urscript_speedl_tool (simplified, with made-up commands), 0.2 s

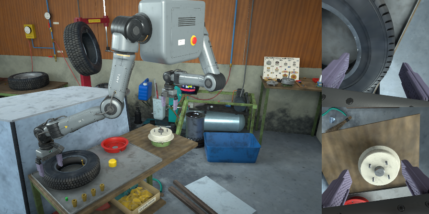R 53 595 1593, -1 100 0, 73 0 -68, 94. L -556 732 1075, 0 100 0, -55 0 -83, 94. Base. Camera 837, 0 35 94, 100 1 0

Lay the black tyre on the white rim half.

right: speedl(in_tool([0.000, 0.000, 0.000, 0.00, 0.00, 0.00]), a=5)
right: rq_move(1)
left: speedl(in_tool([0.000, -0.003, 0.118, 0.00, 0.00, 0.00]), a=5)
left: rq_move(0)
set_base([0.000, 0.000, 0.00])
